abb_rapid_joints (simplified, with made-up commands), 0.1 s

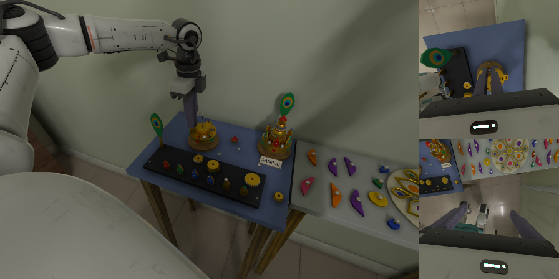R joints 155 25 -126 81 -35 102 -138, 404 -175 362, 0 0 -100, 0 -100 0, 128. L joints 115 61 -119 88 -78 83 -51, 487 404 57, 0 0 -100, 96 28 0, 10. Torso joints 215. Base. Head 38 43. Camera 135 52 437, 58 46 -68, 62 -78 0
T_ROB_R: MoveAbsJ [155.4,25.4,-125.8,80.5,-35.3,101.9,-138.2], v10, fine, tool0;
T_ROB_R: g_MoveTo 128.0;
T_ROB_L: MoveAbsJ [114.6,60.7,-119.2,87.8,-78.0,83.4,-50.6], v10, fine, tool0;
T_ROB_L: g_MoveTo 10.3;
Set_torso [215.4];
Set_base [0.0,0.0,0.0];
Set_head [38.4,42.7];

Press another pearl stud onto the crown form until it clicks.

T_ROB_L: MoveAbsJ [114.6,60.8,-119.2,87.9,-78.1,83.2,-50.5], v10, fine, tool0;
T_ROB_L: g_MoveTo 0.1;
Set_base [-0.1,0.0,0.0];
